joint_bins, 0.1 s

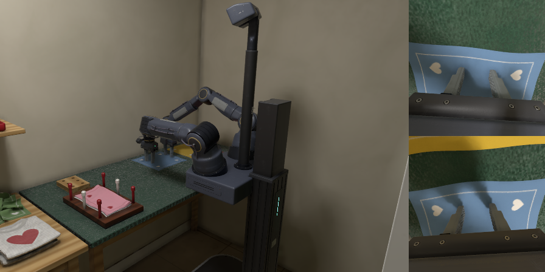R joints -1 72 1 57 -26 55 -72, 629 -159 21, 0 0 -100, -100 2 0, 45. L joints 0 91 52 42 -77 77 -51, 632 0 20, 0 0 -100, 100 -2 0, 45. Torso joints 572. Base. Camera -713 1190 680, 59 -76 -27, -78 -62 4

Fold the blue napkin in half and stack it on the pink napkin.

128 129 128 127 128 128 128 104 128 129 128 128 128 128 128 104 128 128 128 128
